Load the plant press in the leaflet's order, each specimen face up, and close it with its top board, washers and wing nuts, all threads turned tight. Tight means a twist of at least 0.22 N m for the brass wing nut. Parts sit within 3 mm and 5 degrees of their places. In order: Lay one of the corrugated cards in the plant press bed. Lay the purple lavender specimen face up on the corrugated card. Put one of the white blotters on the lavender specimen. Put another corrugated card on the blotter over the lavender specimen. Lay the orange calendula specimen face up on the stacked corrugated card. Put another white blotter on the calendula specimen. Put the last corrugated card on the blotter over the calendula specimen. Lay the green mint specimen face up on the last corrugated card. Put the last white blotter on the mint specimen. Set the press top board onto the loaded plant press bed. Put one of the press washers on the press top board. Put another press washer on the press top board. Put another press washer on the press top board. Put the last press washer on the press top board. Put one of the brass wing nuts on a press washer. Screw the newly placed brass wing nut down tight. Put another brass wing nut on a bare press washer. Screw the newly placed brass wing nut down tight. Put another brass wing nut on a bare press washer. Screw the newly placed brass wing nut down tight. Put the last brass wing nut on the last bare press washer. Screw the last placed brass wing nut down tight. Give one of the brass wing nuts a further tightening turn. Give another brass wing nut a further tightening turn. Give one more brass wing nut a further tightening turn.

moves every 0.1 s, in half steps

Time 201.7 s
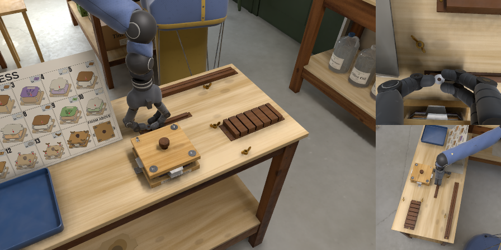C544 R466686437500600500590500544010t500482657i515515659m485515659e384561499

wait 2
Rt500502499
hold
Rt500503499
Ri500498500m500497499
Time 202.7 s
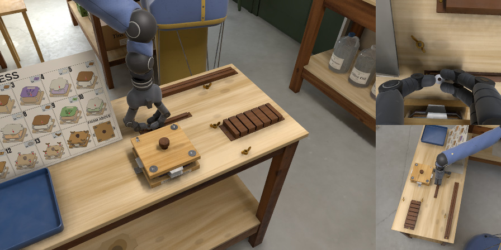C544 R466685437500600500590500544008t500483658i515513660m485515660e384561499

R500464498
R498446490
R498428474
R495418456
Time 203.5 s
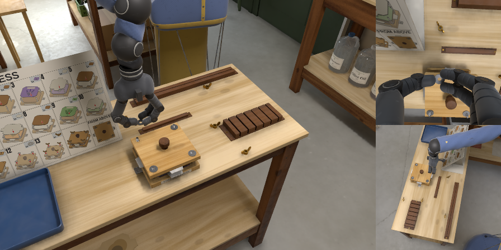C544 R463662417500600500590499544008t500483658i515512660m485515660e393550500

R491514443t500503499
R497526466
R498528486
R500516498i500498499m500496499
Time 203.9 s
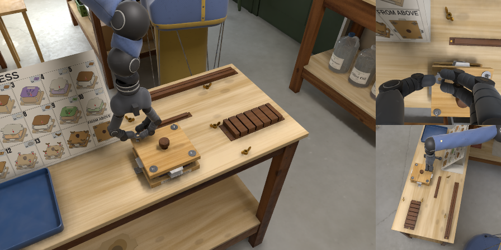C544 R462668410500600500590500544007t500483659i515512660m485515660e398554496

R500506502
R503500504t500503498
Rm500496498
hold
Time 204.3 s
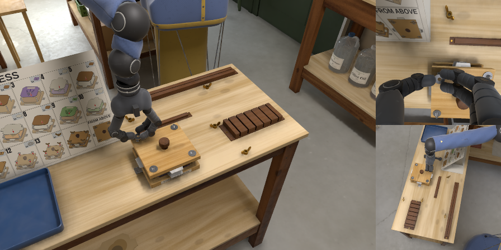C544 R462668410500600500590500544007t500483659i515512660m485515661e397555496

hold
hold
R500498502498500500500t500505498i500497499m500495498
R499500504t500506497i500497498m500494497
R499502504496500499500i500497498
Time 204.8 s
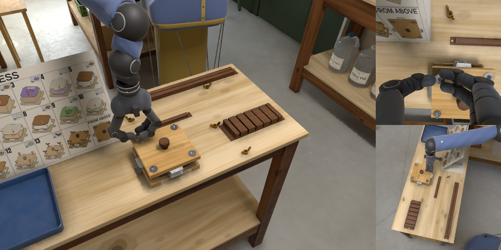C544 R462669411500600499590501544006t500484659i515510659m485515661e397555496

R499504504494500499500t500507497i500497499m500493497e490504502
R497506505
R499506504
R500508502
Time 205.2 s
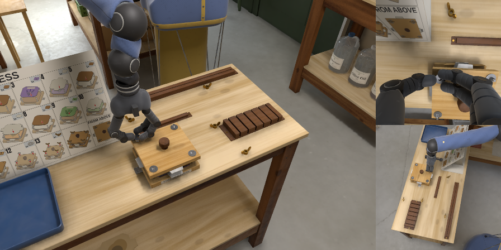C544 R461670411500600496590501544004t500485659i515508658m485515661e395555497

R500512502
R500498502
Rt500502499i500501501m500495498
hold
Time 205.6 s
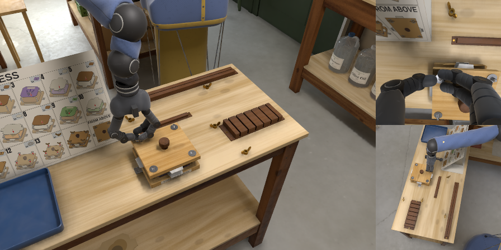C544 R461670410500600496590501544002t500486658i515508658m485514661e395555497

hold
R503494504
hold
hold
R501494504i500501501
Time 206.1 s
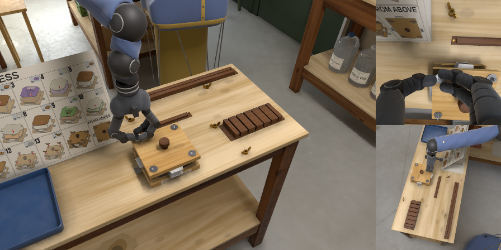C544 R461670411500600496590501544003t500485658i515508658m485514661e395555497

R501492504
R503488504
R503488504
R502490502
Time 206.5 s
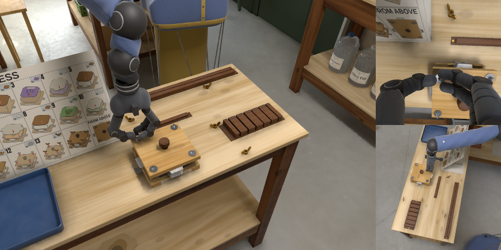C544 R461669411500600496590501544003t500485658i515508658m485514661e394554497

hold
hold
hold
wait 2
R500500502504500497500
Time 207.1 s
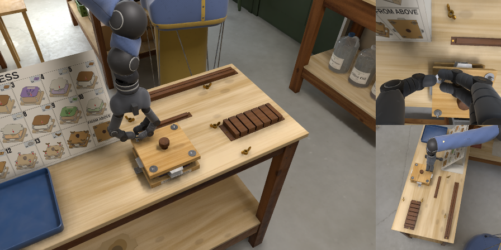C544 R461668411501600497590501544003t500485658i515508658m485514661e395554497

R500504500508502497500
R500508500
R502508502504500499500
R501508504
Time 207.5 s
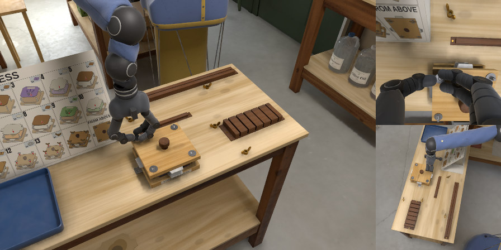C544 R461671410502600501590498543003t500485658i515508658m485514661e396556496

R501508504
R500506502
R500504502
hold
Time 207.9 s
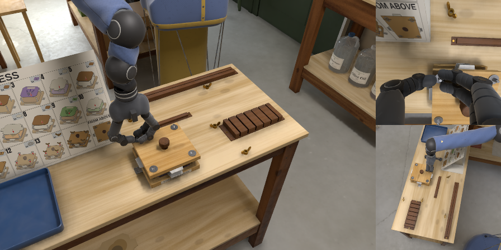C544 R461673410502600501590498543003t500485658i515508658m485514661e396557496

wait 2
Rt500502499i500502501
Rt500498499i500506501m500500499
Rt500493500i500512502m500506499
Rt500490501i500514502m500510500
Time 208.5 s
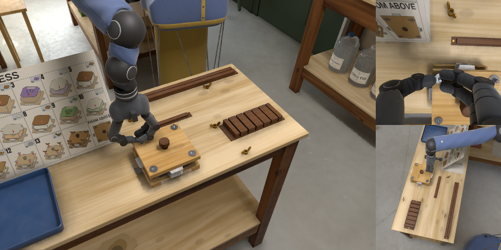C544 R461673410502600501590498543009t500483658i515513659m485515660e396558496

Rt500492501m500509500
Rt500496500i500506500
Ri500502500
hold
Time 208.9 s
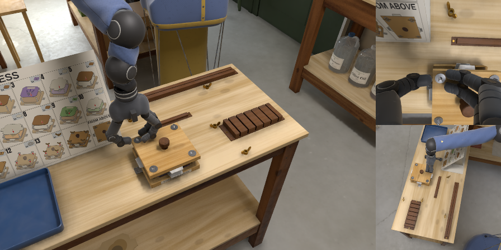C544 R461673410502600501590498543026t500475658i515523660m485524660e396558496

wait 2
R502492502
R503480504
R503468504
R503466504
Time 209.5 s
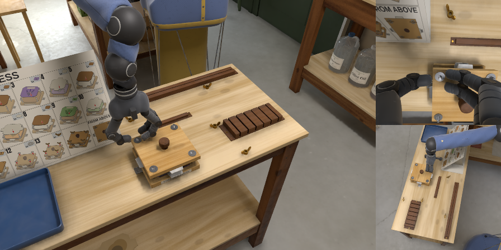C544 R461670411502600501590498543026t500475658i515523660m485524660e395556496

R502470502
hold
R500492502
hold
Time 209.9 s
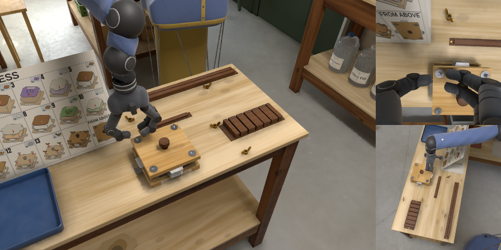C544 R461666410502600501590498543026t500475658i515523660m485524660e396555497

hold
Rt500499501i500501501m500501501
Rt500489510i500511509m500511509
Rt500470519i500533519m500533519
Rt500449517i500550517m500550517
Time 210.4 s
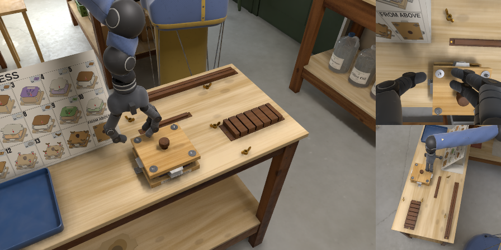C544 R461666410502600501590498543053t500462670i515537672m485538671e396554497

Rt500448507i500552507m500552507
hold
Rt500484497i500516497m500516497
hold
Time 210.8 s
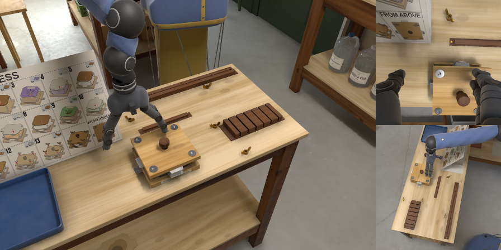C544 R461666410502600501590498543152t500410677i515589679m485589678e396554497

hold
R509490505t500505500i500495500m500494500
R515484508498502500500t500512500i500488500m500488500
R529472514t500511500i500488500m500488500e512488500
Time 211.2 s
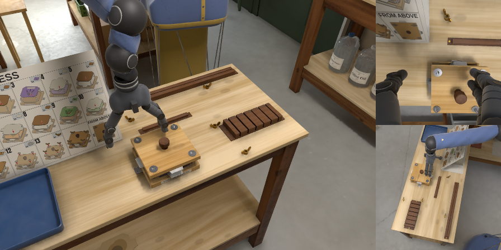C544 R463664411502600500590498543140t500418677i515580679m485580678e396554497

R537462518498504498500t500509499i500489499m500489499e514482502
R548452521496504499500t500507500i500489500m500489500
R550450524496504501500t500506500i500489500m500488500
R551450528496504501500t500506500i500488500m500488500
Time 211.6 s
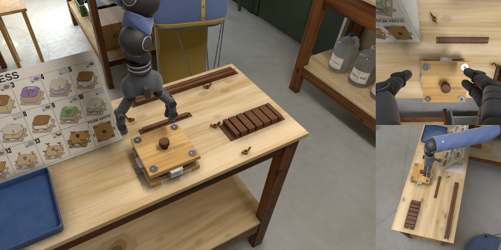C544 R472655415502600497592499540117t500427677i515567678m485566678e398549498

R552450532498506498500t500507500i500489500m500488500
R546454537498506498500t500508500i500488500m500488500
R543458542496506499500t500508500i500488500m500488500e506476509
R538462551494508499500t500509500i500488500m500488500e505458519
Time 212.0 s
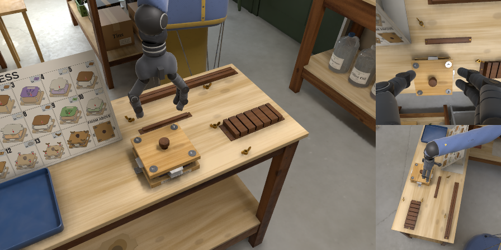C544 R482647422503600494593499536092t500436677i515552678m485551678e399543500

R534468559494508499500t500509500i500488500m500488500e500456522
R526474563496508499500t500510500i500488500m500488500
R516484562496508499500t500509500i500488500m500488500
R499502557496508499500t500509500i500488500m500488500
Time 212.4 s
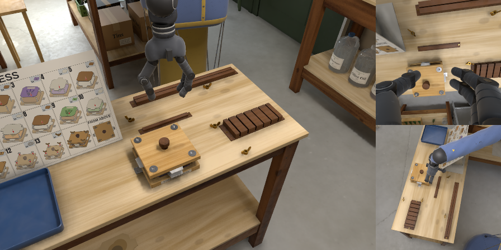C544 R486643435503599490595501530066t500448677i515537678m485537678e397536505

R486514551494508499500t500511500i500488500m500488500
R471528545496508499500t500512500i500488500m500488500
R464536540496508501500t500512500i500495500m500495500e451520512
R457542535496508501500t500513500i500494500m500495500e451522512
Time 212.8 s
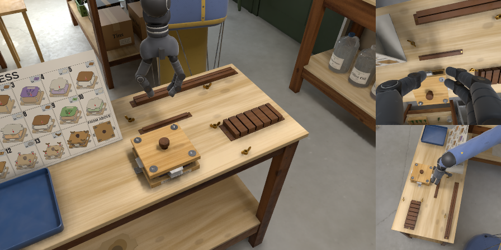C544 R480650443502599485597502524040t500463677i515526678m485525678e387539508

R454544532496508501500t500513500m500497500e449526510
R451544524496506501500t500502499i500498500m500499500e449532508
R450546516496506501500t500504498i500495499m500496499e453536508
R451548510496506501500t500505500i500499500m500499500e455536509
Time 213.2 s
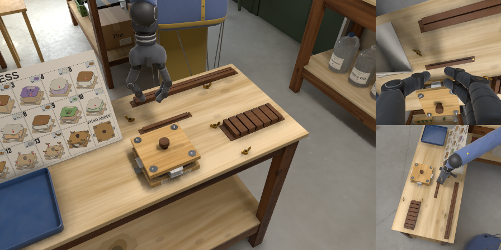C544 R469660447501598482598502519028t500471676i515521678m485522678e377544511

R450548506t500504499i500498499m500498499e452548506
R450548502496504501500t500506499i500496499m500496499e450552506
R451546498496504501500t500502500i500501500m500501500
R453544497496506501500t500501500i500499500m500499500
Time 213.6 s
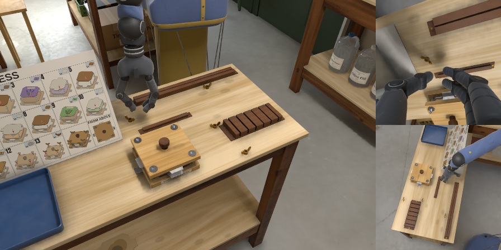C544 R459670447500598480599503516021t500476676i515520677m485520677e368553512

R459536498t500500501i500503501m500502501
R469528499498502500500
R482516499498502500500
R492506501m500501500
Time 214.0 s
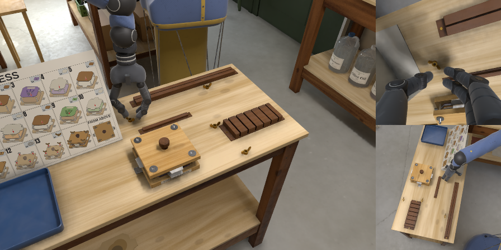C544 R453676446500598479599503514022t500476676i515522678m485521678e363558514

R498500502
hold
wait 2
R502504502
R502514502500498500500
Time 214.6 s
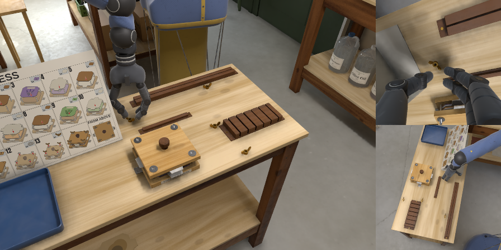C544 R452676446500598479599503514023t500477676i515522678m485522678e363558514

R500522500
R500526500e503512493
R500520502
R502510502
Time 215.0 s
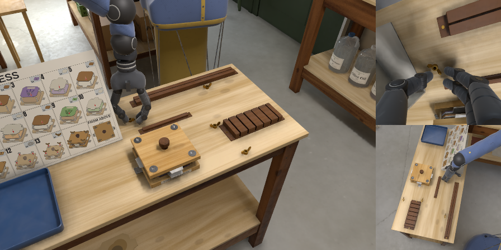C544 R452682446500598479599503515023t500477676i515522678m485522678e364560513

hold
hold
Rt500504500i500496500m500496500
Rt500505500i500495500m500495500
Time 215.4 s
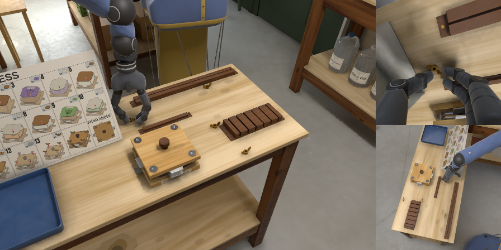C544 R452682446500598479599503515019t500479676i515520678m485520678e363561513

Rt500505500i500495500
R501498504t500505500i500495500m500495500
Rt500505500i500495500m500495500
Rt500505500i500495500m500495500
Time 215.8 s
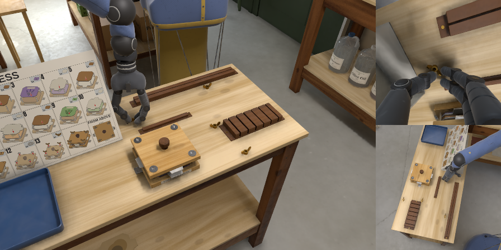C544 R452682446500598479599503515006t500485676i515514678m485514678e363561513

Rt500505500i500495500m500495500
Rt500505500i500495500m500495500
Rt500505500i500495500m500495500
Rt500502499i500499499m500499499
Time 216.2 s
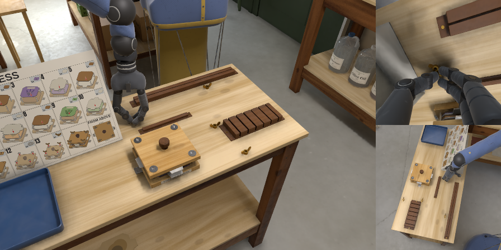C544 R452682446500598479599503515000t500490677i515510678m485509678e363561513

Rt500504498i500497499m500498499
Rt500506497i500494498m500496498
Rt500504498i500496498m500497499
Rt500502500i500496499m500499500
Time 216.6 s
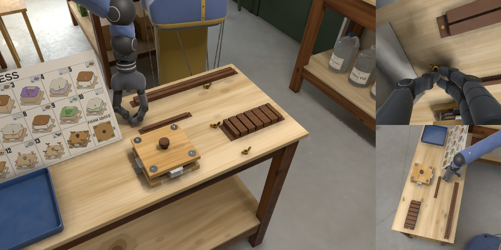C544 R452682446500598479599503515000t500492676i515509678m485507677e363561513

R502496502
R502492502t500502499
R502488502t500503499m500498500
R507478503
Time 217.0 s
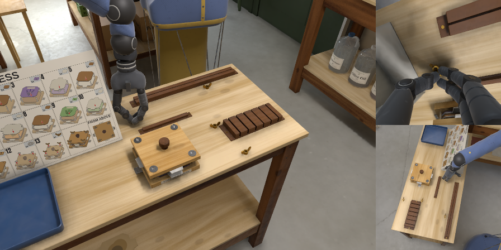C544 R452681446500598479599503515000t500492676i515509678m485507677e363560513

R517468505
R537460506500498502500
R556458505500496502500i500495498
R570462497502488500500e547476478
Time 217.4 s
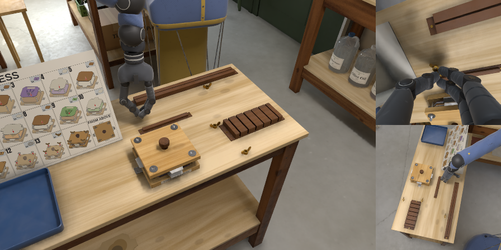C544 R461674446500598479598504517000t500492676i515509678m485506678e368556511

R575462488504476497500e549480478
R567462475506460497500e542486481
R553464465508450497500e534490484
R542464457510442496500t500504498i500495498m500498499e532490487
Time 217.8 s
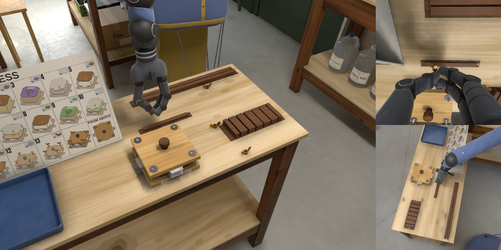C544 R473668441506599484591501541000t500492676i515509678m485506678e377552507

R533468452512438496500t500505498i500494498m500497499e538490484
R520470446512436498500i500493497m500497498
R509472442510436500500t500506497i500492497m500496498
R498476439510438500500t500507497m500496498
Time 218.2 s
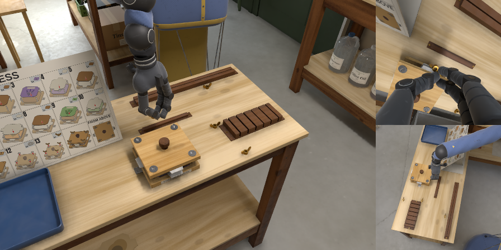C544 R477661429512599498560494580000t500492676i515508678m485505677e387548503

R491478441511438502500t500508496i500491496m500495498e577482478
R479484443509436505500e586478478
R469488448507438505500t500508497
R465498457507444505500e573504474
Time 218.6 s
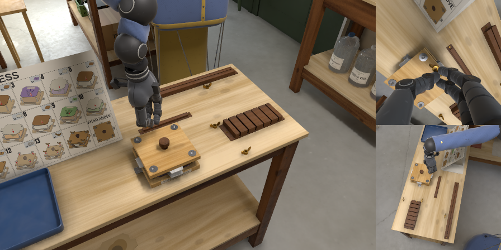C544 R472659417508599510520488597000t500493676i515508678m485505677e402544499

R464506467507452505500e563518474
R472514478505466505500e547520478
R482514489501478504500
R494512499
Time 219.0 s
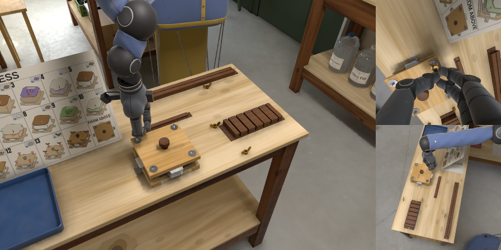C544 R466662413503599514498486599000t500493676i515508678m485505677e411546496

R499508504t500505498i500493497m500498499
R501504504t500502499i500495498m500499500
R502500502500500502500
R502498502m500499500
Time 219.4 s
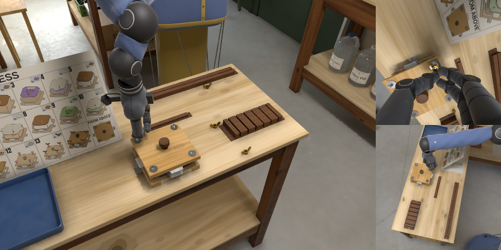C544 R466663413503599515498485599000t500492676i515508678m485505677e411546495

hold
hold
hold
R500496502497500494500
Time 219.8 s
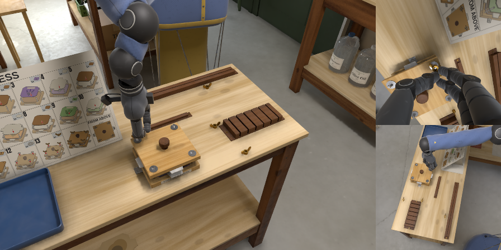C544 R466663413502599515498485599000t500492676i515508678m485505677e412546495

R498498502494500487500
R494502501494500485500t500504499
R496504503496500488500e464526500
R502506502t500503499e485532492
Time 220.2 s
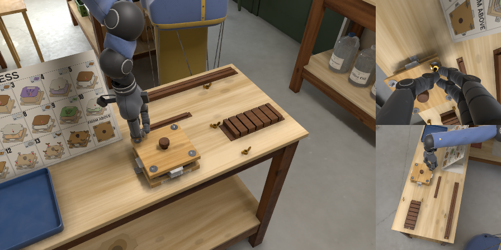C544 R465664412511599511497489599000t500492677i515508678m485506678e402549497

R504506501e494532489
R504504501500508500500e494528491
R502500502500524500500
R502498500500534500500t500504498i500494497m500498499
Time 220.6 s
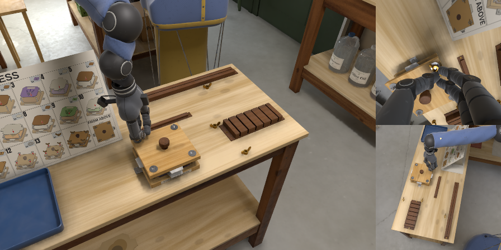C544 R466665412512599510507489599000t500492676i515508678m485506678e399553496

R502498498500538500500t500505498i500493497m500497499
R504500497500540500500t500503499i500495498m500499499
R502498498500540500500t500502499
R502498498500530500500t500503499i500494498
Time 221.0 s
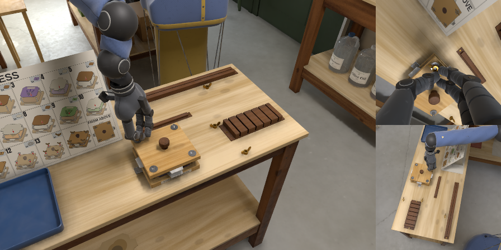C544 R466665411514599507534489593000t500492676i515508678m485506677e394557497

R502498500500516500500t500504498m500498499
R502498502t500503499
Rt500504498i500493497
Rt500505498m500497499
Rt500502499i500496498m500498499
R503498504498500502500t500499500i500500501m500501500
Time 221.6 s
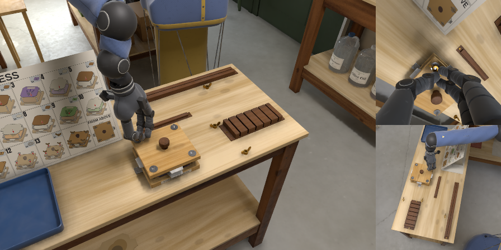C544 R466665411515599506538489592000t500492676i515509678m485506677e393558497

R503498504497500507500t500498500i500502500m500502500
R501498506495500509500t500497500i500503500m500503500
R501498506494500513500t500496500i500504499m500504500
R501498506494500515500t500490501i500508500m500508501
